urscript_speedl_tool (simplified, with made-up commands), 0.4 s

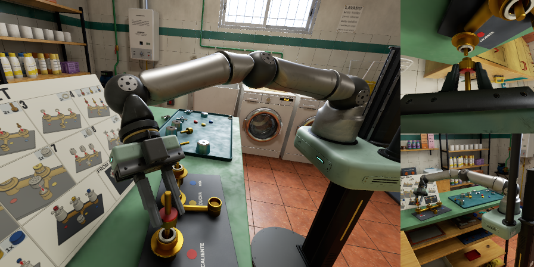R -33 238 227, 44 69 -58, 79 1 62, 29. Base. Camera 1210, 3 39 92, 100 -8 0

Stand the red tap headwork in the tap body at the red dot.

speedl(in_tool([0.006, -0.001, 0.003, 0.01, 0.01, -0.02]), a=5)
rq_move(255)
set_base([0.000, 0.000, 0.000])
